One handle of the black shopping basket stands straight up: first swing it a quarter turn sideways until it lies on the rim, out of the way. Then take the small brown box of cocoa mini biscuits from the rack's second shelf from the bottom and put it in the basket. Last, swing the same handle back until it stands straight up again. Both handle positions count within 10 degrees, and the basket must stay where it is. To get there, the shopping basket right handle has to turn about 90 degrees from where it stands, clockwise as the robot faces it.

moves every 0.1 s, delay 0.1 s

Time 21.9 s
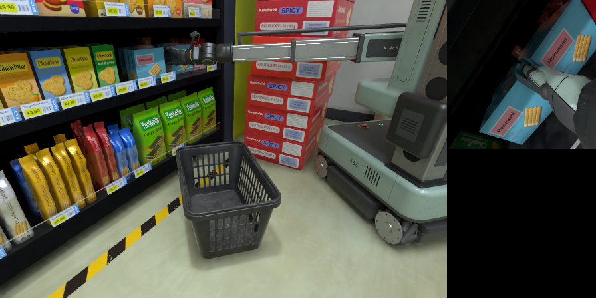C528 R430536531406510468470512594029t556604574i527644596m504652604r483645597e511530517

R506499511m500502498
R504499508500502500500m500502497
R503498506r501500500
hold
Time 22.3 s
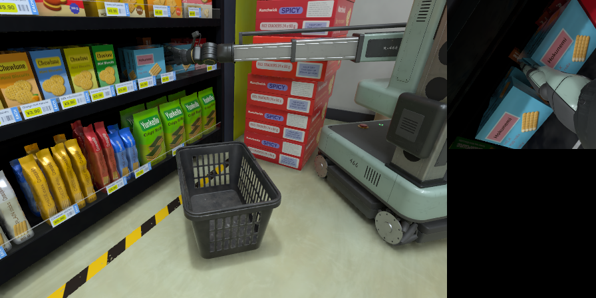C528 R431536534405510470471513595029t556604574i527644596m505652604r482645598e512530518

Rm500503495
Rm500503496
Rm500502497
hold
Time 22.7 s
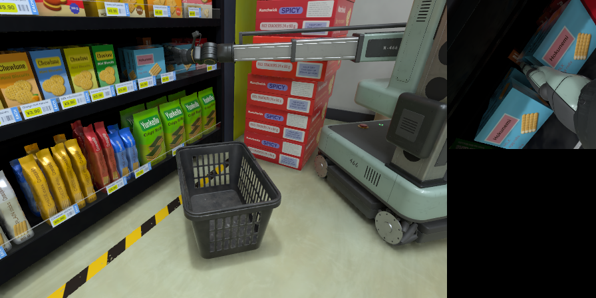C528 R431536534405509470472513595030t556604574i527644596m504653601r483645598e512530518

hold
R498499499500502499500m500502498
R494500498501503498500
R487502500502504497500
R481504505503505496500m500500501
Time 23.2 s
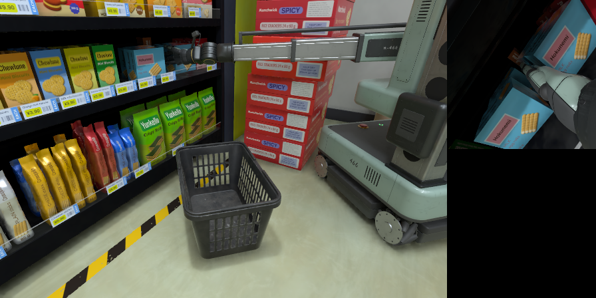C528 R430537534405511472474513596031t556604574i527644596m504655599r483645598e511530517

R475506510504505495500m500499502
R473507513504505495500
R475506514504505495500
R480505513503505496500m500499501
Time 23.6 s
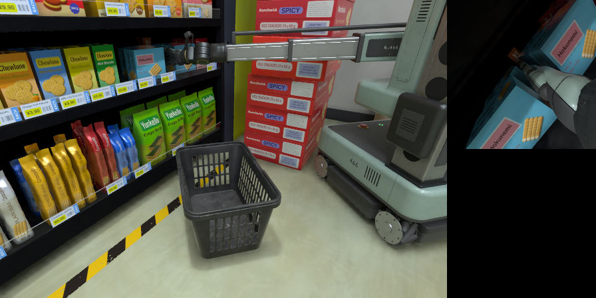C528 R423539537404516478479510597030t556604574i527644596m504654601r483645598e502530517

R488503511
R495502508501503499500
R500500507501503499500
R502500507
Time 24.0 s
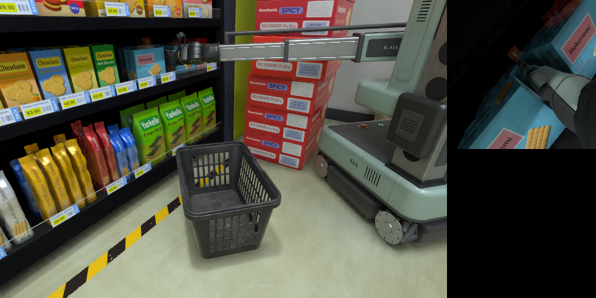C528 R419540540404520482483508598029t556604574i527644596m504653603r483645598e498530518

R503499507501502499500
R503499506500502499500
R503499503500501500500m500502498
R502499500499499500500
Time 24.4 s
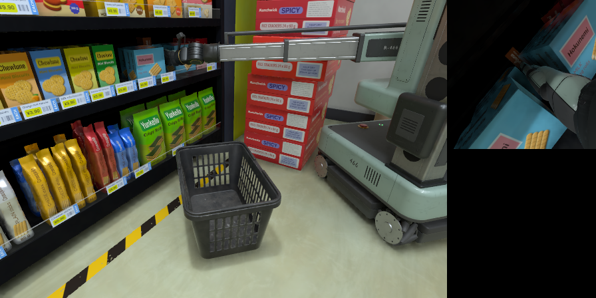C528 R420541542404521484485508599029t556604574i527644596m505652603r483645598e498530519

R502498498499497501500m499503497
R501498496498495501500
R501498493498493501500m499502497
R501498491497492501500
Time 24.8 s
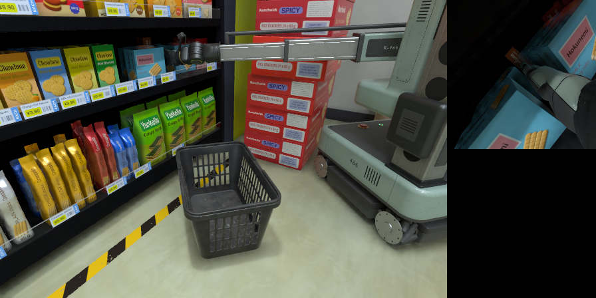C528 R420541541404520481482509598030t556604574i527644596m504655601r483645598e499530520

R501497489497491501500m500499501
R501497489497490501500
R501497488497489501500
R501497488497489502500
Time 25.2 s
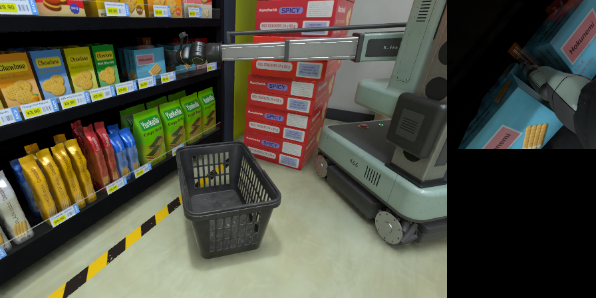C528 R420540538406518471473512596030t556604574i527644596m504654601r483645598e501530521

R501496488497489502500
R501496488497490502500
R501496488497490502500i500499501
R501497488497491501500
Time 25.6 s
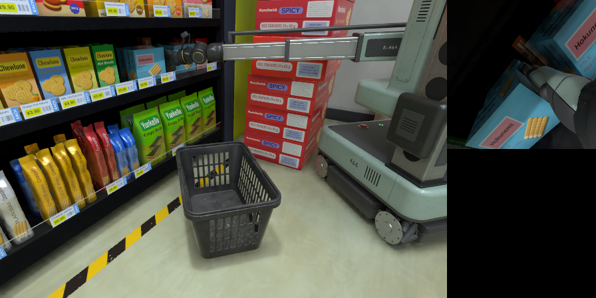C528 R420540533410516460462514591030t556604574i527644596m504654602r483645598e502530523

R500497489498491501500
R500497490498492501500i500499501
R500497492498493501500
R500497494498495501500
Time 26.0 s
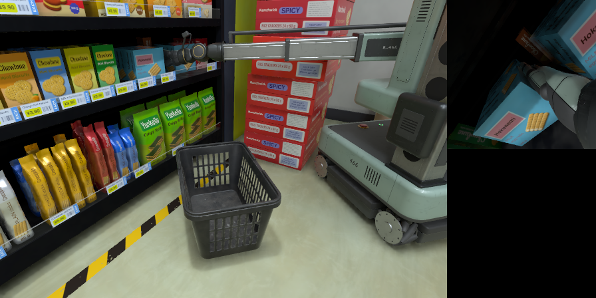C528 R420539530413514452454516587030t556604574i527644596m504654602r483645598e502530525

R502497497499496501500i500499501
R503498500
R507498503500500501500
R509498504
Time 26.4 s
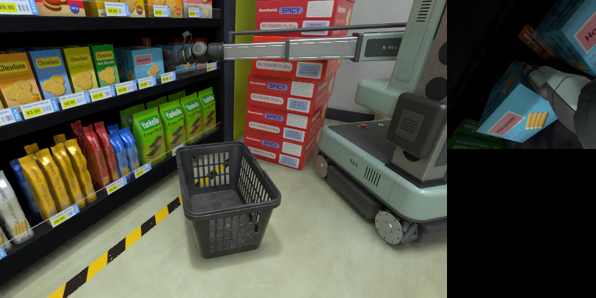C528 R421539529415512448450516585029t556604574i527643597m504654602r483645598e503530526

R508498503500502500500
R505498502i500501499
hold
hold
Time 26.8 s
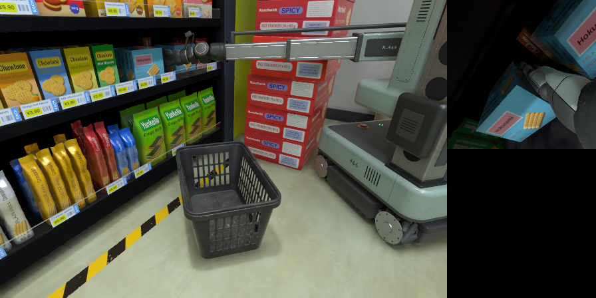C528 R423539529414512450452516586030t556604574i527643597m504654602r483645598e505530525

hold
hold
R511497498500500501500
R522496495
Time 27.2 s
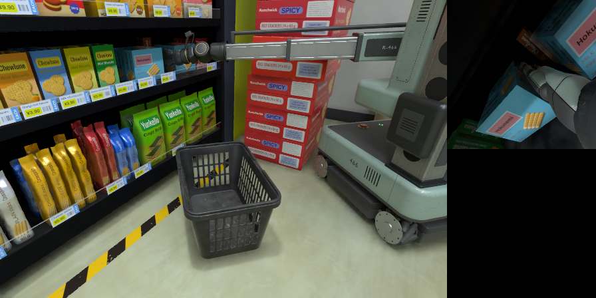C528 R423538529414512450452516586030t556604574i527644596m504654602r483645598e505530525

R537494490501500503500
R547493486502500503500
R554493484503499503500
R557493482505499502500
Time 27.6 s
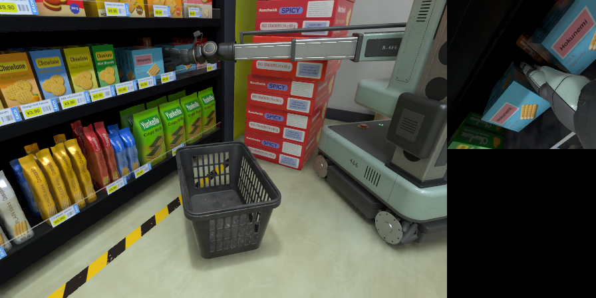C528 R436537526414511450452513586030t556604574i527644596m504654602r483645598e518530522

R558495481508498501500
R558497480510497500500
R557499481513496498500
R553501484517496497500
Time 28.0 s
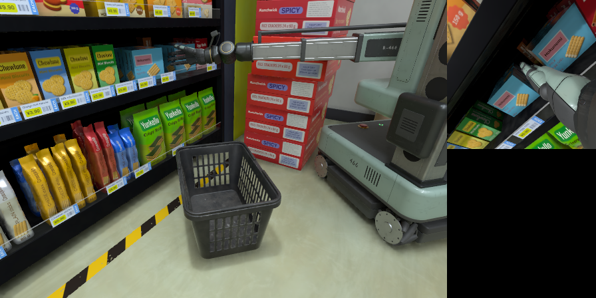C528 R453536520415516449449505586030t556604574i527644596m504654602r483645598e535529517

R543504492522496495500
R532508501528497494500
R522512511535497492500
R518516517541497491500
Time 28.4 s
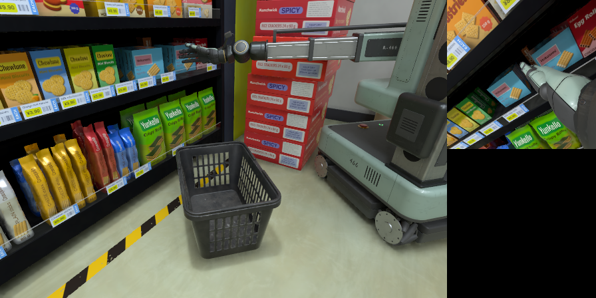C528 R465539518418534453446486583030t556604574i527644596m504654602r483645598e546528515

R516519521546497489500
R517521523548497489500
R517521524550498488500
R516522523549498488500
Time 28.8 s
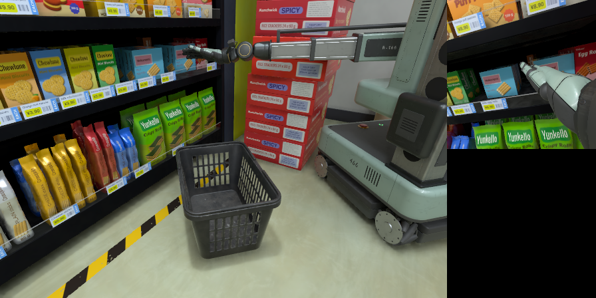C528 R470547525425562475440455566030t556604574i527644596m504654602r483645598e550529517

R515521521546498489500
R514519518542498490500
R512516515535498492500
R510513512529498493500
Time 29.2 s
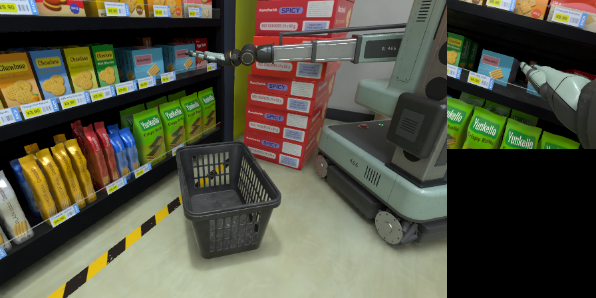C528 R475554532434575505433437540030t556604574i527644596m504654602r483645598e553532517

R507510510522499495500
R505507507516499496500
R503504505510500498500
hold
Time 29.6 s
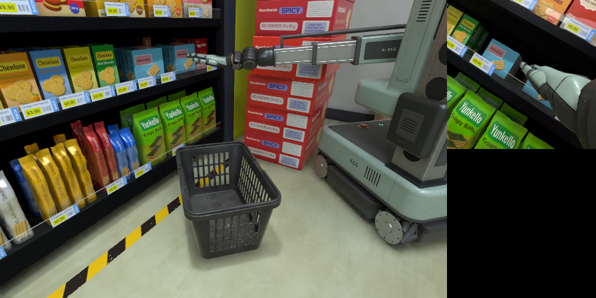C528 R477556535437575520429434526030t556604574i527644596m504654602r483645598e554534516

hold
hold
hold
hold
hold
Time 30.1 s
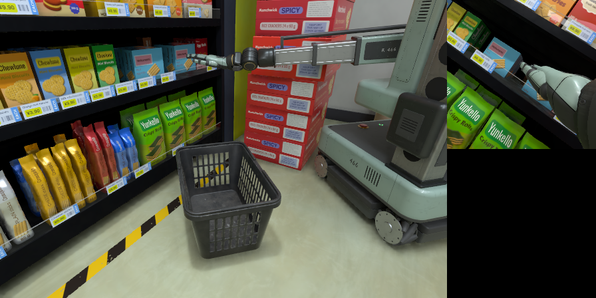C528 R477557536437575522429434524030t556604575i527644596m504654602r483645598e554534516

Rt502499501i501500500
Rt506496502i504501499m501501499r499501499
Rt510490508i506502497m501502497r497502498
Rt509489509i506502497m502503496r495502497
Rt508488509r495502497
Rt504493505i502501499r497501498
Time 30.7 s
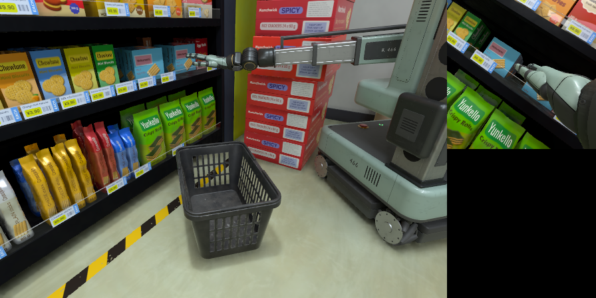C528 R477557536437575522429434524044t566592584i533646593m506657598r478646596e554534516

hold
Rt500498501
Rt501499500
R501495500t501499501
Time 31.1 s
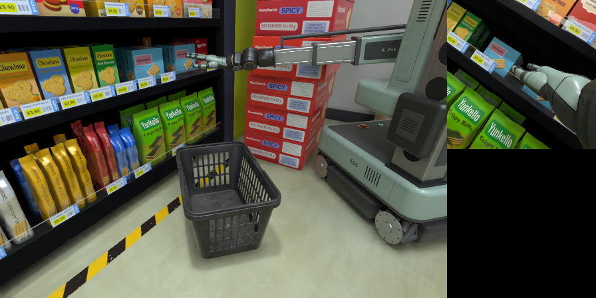C528 R477557536437575521429434524048t568589586i534646593m506657598r477646596e554534516

R501488500e500489500
R501478500e500479500
R500469500e500470501
R500462501e500464501
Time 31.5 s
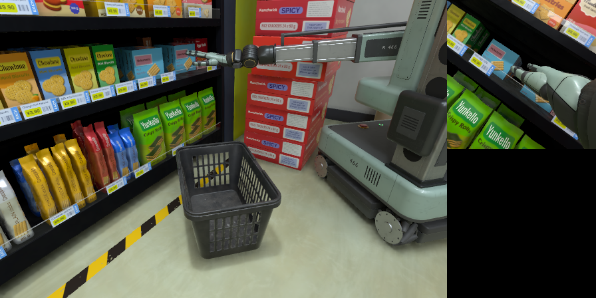C528 R477552536437575522429434524049t569588587i534646593m506657598r477646596e554529516

R500461501e500462501
R501463501e500464501
R501465501e500466501
R501466500e500467501
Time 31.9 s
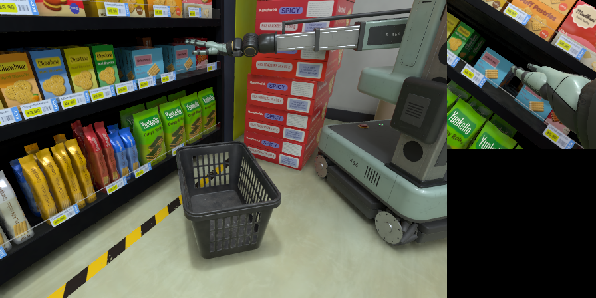C528 R477541536438575521429434525049t569588587i534646593m506657598r477646596e554518516

R500469500e500470501
R500477500e499477500
hold
R500494501
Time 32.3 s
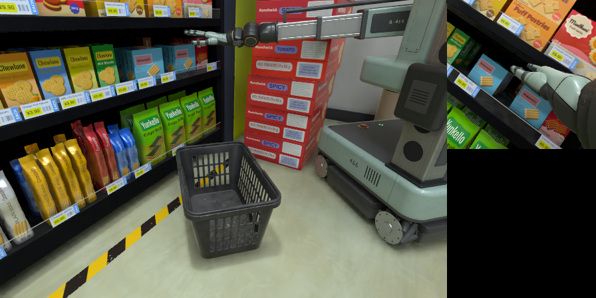C528 R477533536437575522429434524049t569588587i534646593m506657598r477646596e554510516

hold
hold
hold
hold
R499499503500499499500i500498502m500498502r500499500
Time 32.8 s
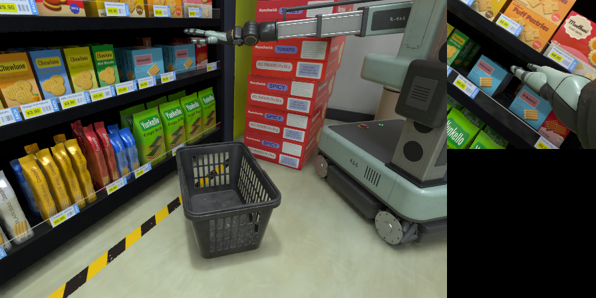C528 R477532536437575521429434524049t569588587i534646593m506657598r477646596e554510516

R498500506i500499501m500498503r500501499
R495501511499499498500i500499502m500497505r500500499
R493502514499499498500t499500500i500498503m500496505
R491502516499499498500t499501500i500496504m500496505r500499501
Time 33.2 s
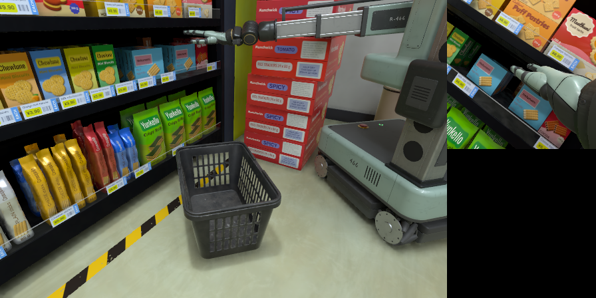C528 R476533538439576521428435524046t569588587i534645595m506653603r477646596e552510519

R490501518499498498500m500498502r501496505
R490501518t499501499i500499501r501495506
R490500518499498499500i499496504
R492499515500498499500i499495505r500497504
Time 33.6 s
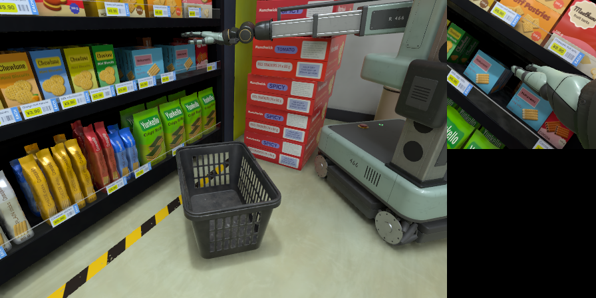C528 R473534543440577519426437523040t567590586i534641599m506648608r478641601e549510524

R494498512t502498501i500500501m500505494r500501499
R496498508500499500500t502498501
Rr500502497
Rr499502497
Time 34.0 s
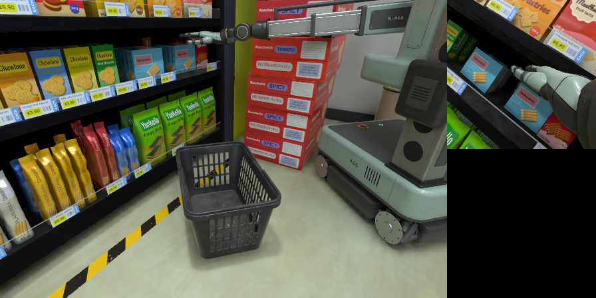C528 R471534546440578518425437522043t569588587i534641600m506650606r478640604e547509527

Rr499502497
hold
hold
Rr500502497
hold
hold
Rr500502497
hold
hold
Rr500502497
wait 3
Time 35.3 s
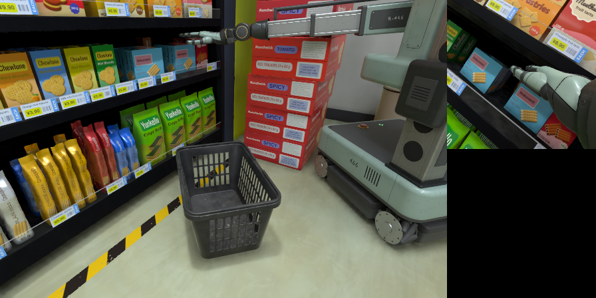C528 R471534546440578518426437522043t569588587i534641600m506650606r479636607e547509527

hold
R493498505i500501499m500504496r499505494
R485498510500500501500i500498502m500501499r500503496
R472497518500501502500
R462497524501501503500i500498502m500498502
R453496530501502503500i500499501
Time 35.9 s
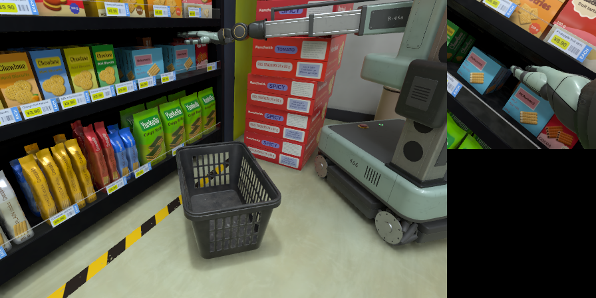C528 R466533549439577518426436522043t569588587i534639602m506652604r479637606e541510531

R447496533501502503500m500498502
R445495534501502504500i500501498m500501499r499507493
R445495534t499501500i500500499m500499501r499506494
R448496532501501503500t497502499i499498501m500498502r499503496
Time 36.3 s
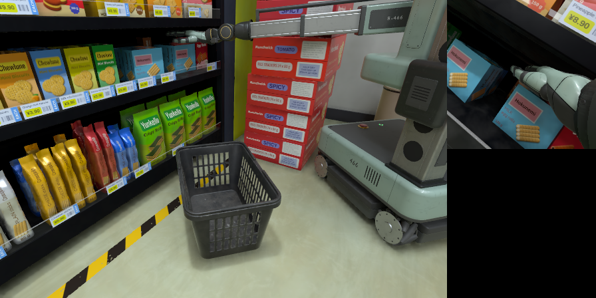C528 R450532559437575520429434523042t569588587i534639602m506651605r478639604e525511539

R452498529501501502500i499496504
R458499524i499495505m500498502
R465500519t502498501i500501500m500499500r500499501
R473500514t503498501
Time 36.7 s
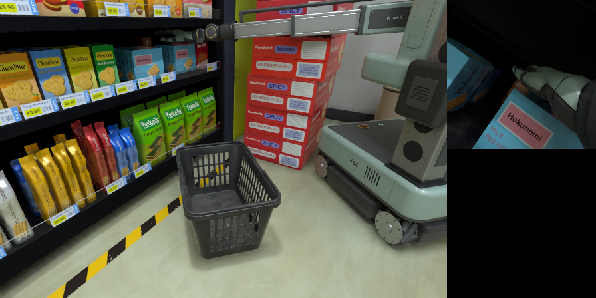C528 R435533568436574521430433523037t566590586i533635605m506648608r478640602e511512546

R481497510
R488495506i500501499
R506496498500500500500
R509496497
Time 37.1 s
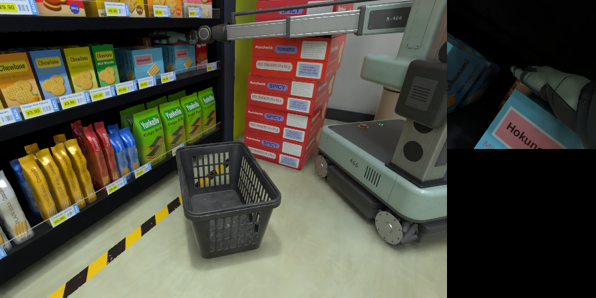C528 R430534570436574521430433523040t569588587i533638603m506648607r478639603e507512548

hold
hold
hold
R501501500
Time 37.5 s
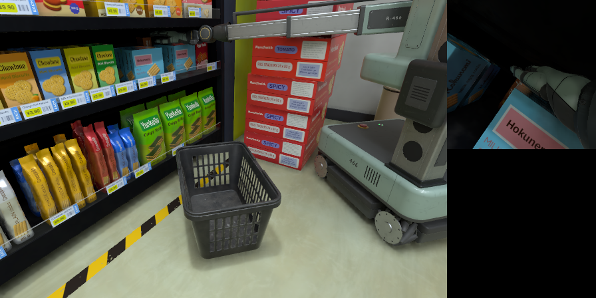C528 R432534570436574521430433523040t569588587i533638602m506648607r478639603e509512548

R501505500
R501508500
R501510500
hold
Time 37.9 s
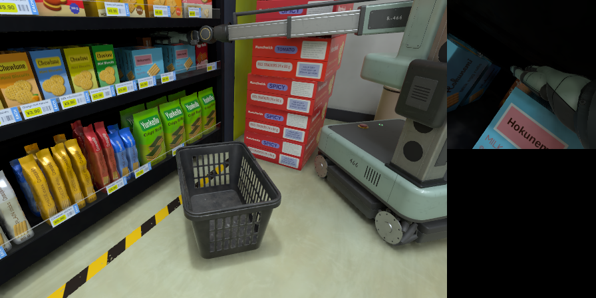C528 R432535569436574521430433523040t569588587i533638602m506648607r478639603e509514548

R501502500
hold
R501501500
R503498499
R507496495500502501500
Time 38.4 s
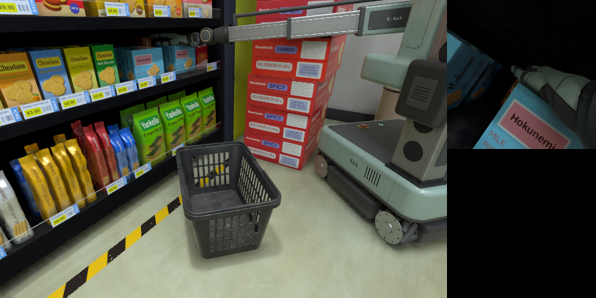C528 R432536569436574521430433523040t568588587i533638602m506648607r478639603e509514547

R515494490
R525493484500503500500
R535493479501503499500
R543494475501503498500
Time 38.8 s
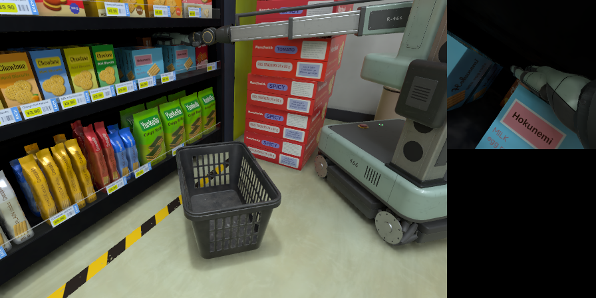C528 R437535566437574522430433525040t569588587i533638602m506648607r478639603e515513543

R548495473504503498500
R552497473509503496500
R553500475516503494500
R552500480524502491500
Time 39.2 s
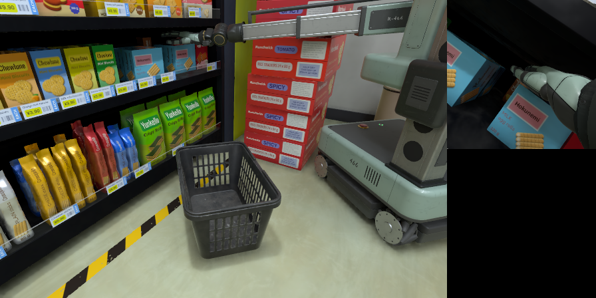C528 R451534558440575528429434524040t569588587i533638602m506648607r478639603e529512532

R549499487532502488500
R545497495539502485500
R540494501546501482500
R535489507553501479500
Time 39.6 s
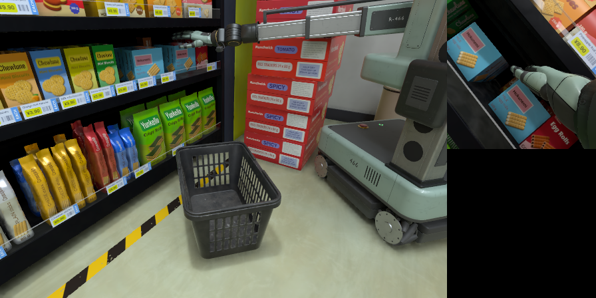C528 R466534555450568553421439504040t569588587i533638602m506648607r478639603e540512523

R528483512558501477500
R521478514561501476500
R514474514562501474500
R509470512564501473500
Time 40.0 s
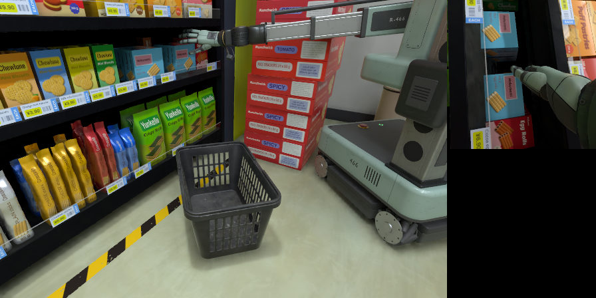C528 R475528559463536586409467475040t569588587i533638602m506648607r478639603e544513518

R504468508563501473500
R501467503562501474500
R496468499559501475500
R490469497558502476500
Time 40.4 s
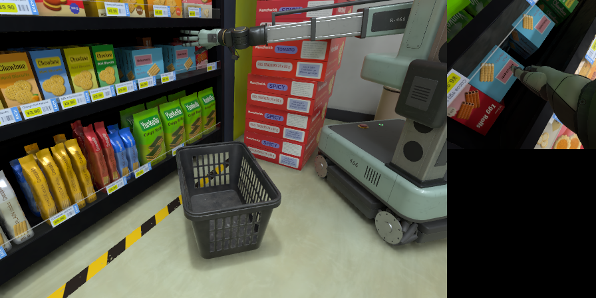C528 R477517562467485593406514469040t569588587i533638602m506648607r478639603e543514517

R483473497553502477500
R477478498547502480500
R471483503537502484500
R464488510528501489500
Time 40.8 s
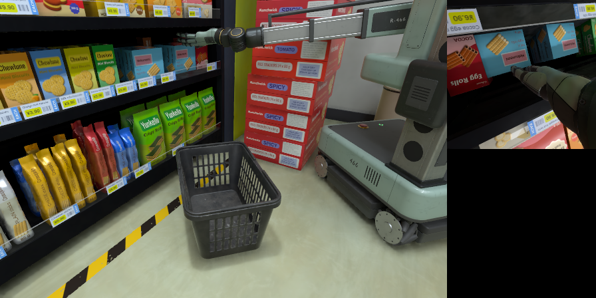C528 R472508560460446574414549489040t569588587i533638602m506648607r478639603e538516518

R457491517520501493500
R452493524514500496500
R451495527
R454496530
